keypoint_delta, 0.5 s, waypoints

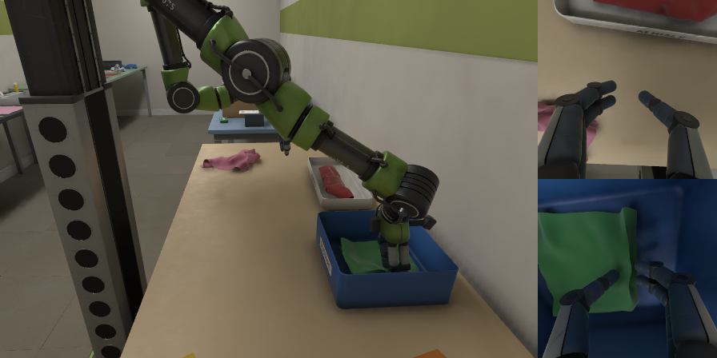R 268 486 613, 9 100 1, 5 0 -100, 20, tips 0 -19 145, 12 18 146, -12 18 146. L 62 403 1185, 9 100 0, 5 0 -100, 30, tips 0 24 146, 12 -23 147, -12 -23 147. Base. Camera 524, 0 40 91, 100 0 0

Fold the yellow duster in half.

R497474501503499505503499496t500498500i500502500m500502500 L500500500500500496500500505t500500500i500500500m500500500 B500500500
